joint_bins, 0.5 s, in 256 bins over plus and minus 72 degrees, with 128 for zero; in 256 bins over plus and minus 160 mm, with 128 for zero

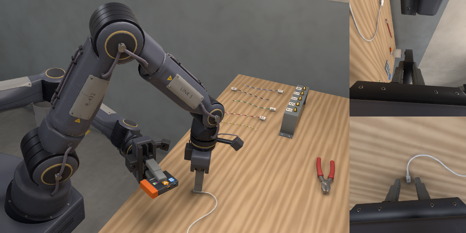R joints 33 12 -13 108 -16 47 -142, 306 -487 37, 0 0 -100, -96 -28 0, 33. L joints -27 99 63 74 23 25 -23, 157 -443 127, -59 -81 0, -1 0 100, 17. Torso joints 428. Camera -456 -742 689, 80 35 -49, 43 -90 5

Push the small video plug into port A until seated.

130 133 128 130 128 121 126 52 128 128 128 128 128 128 128 1 128
